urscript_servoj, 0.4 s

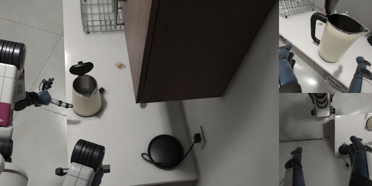R joints 148 5 74 74 147 100 155, 388 29 1417, 0 0 -100, 0 100 0, 126, tips 0 -75 145, 23 74 147, 0 74 147, -23 74 147. L joints 161 45 -73 139 -51 69 97, 267 599 1055, 76 40 -52, 52 -84 11, 126, tips 0 92 134, 23 -90 136, 0 -90 136, -23 -90 136. Torso joints 302. Camera 402 -292 2463, 15 52 -84, 99 -14 9
servoj([2.5788, 0.0909, 1.2961, 1.2853, 2.5652, 1.7381, 2.7056]) # right
rq_move(0) # right
set_thumb([0.000, -0.075, 0.145]) # right
set_index([0.023, 0.074, 0.147]) # right
set_middle([0.000, 0.074, 0.147]) # right
set_ring([-0.023, 0.074, 0.147]) # right
servoj([2.8051, 0.7903, -1.2817, 2.4260, -0.8827, 1.2038, 1.6885]) # left
rq_move(0) # left
set_thumb([0.000, 0.092, 0.134]) # left
set_index([0.023, -0.090, 0.136]) # left
set_middle([0.000, -0.090, 0.136]) # left
set_ring([-0.023, -0.090, 0.136]) # left
set_torso([0.302])

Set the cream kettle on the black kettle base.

servoj([2.6864, 0.8268, -1.1794, 2.3366, -0.9367, 1.3016, 1.7177]) # left
set_thumb([0.000, 0.088, 0.137]) # left
set_index([0.023, -0.084, 0.140]) # left
set_middle([0.000, -0.084, 0.140]) # left
set_ring([-0.023, -0.084, 0.140]) # left
